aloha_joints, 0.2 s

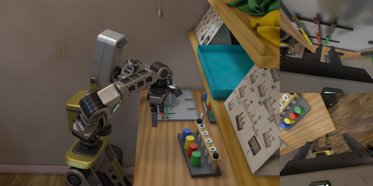R joints 152 34 -118 91 -41 101 -130, 368 -167 1230, 0 0 -100, 0 -100 0, 110. L joints 78 99 -104 64 -35 92 -123, 255 553 899, 17 -71 -68, 97 23 0, 26. Torso joints 389. Base. Camera 633 -1291 1932, -26 85 -46, 96 29 -1
[1.365, 1.734, -1.811, 1.116, -0.608, 1.605, -2.143, 0.24, 2.660, 0.586, -2.057, 1.594, -0.709, 1.771, -2.271, 1.00, 0.389, 0.000, 0.000, 0.000]

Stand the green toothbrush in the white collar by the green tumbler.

[1.362, 1.731, -1.815, 1.114, -0.606, 1.600, -2.146, 0.24, 2.660, 0.585, -2.057, 1.594, -0.709, 1.771, -2.271, 1.00, 0.389, 0.000, 0.000, 0.000]
